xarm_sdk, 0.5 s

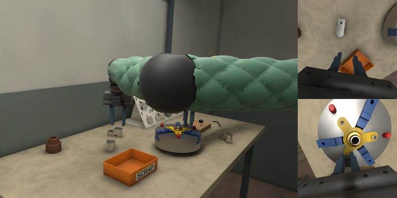R 691 49 105, 0 1 -100, 99 10 0, 17. L 850 351 150, 0 0 -100, -87 -50 0, 35. Base. Camera 208 1048 451, 57 -80 -21, -81 -59 5
right.set_servo_cartesian([691.1, 48.6, 104.8, 180.0, -0.5, 95.7])
right.set_gripper_position(128)
left.set_servo_cartesian([849.9, 351.1, 150.4, 179.8, -0.1, -60.1])
left.set_gripper_position(267)
base.move(0.0, 0.0, 0.0)

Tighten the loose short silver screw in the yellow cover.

right.set_servo_cartesian([691.6, 48.8, 105.1, 180.1, -0.4, 123.7])
right.set_gripper_position(157)
left.set_servo_cartesian([849.7, 351.1, 150.5, 179.8, -0.1, -60.0])
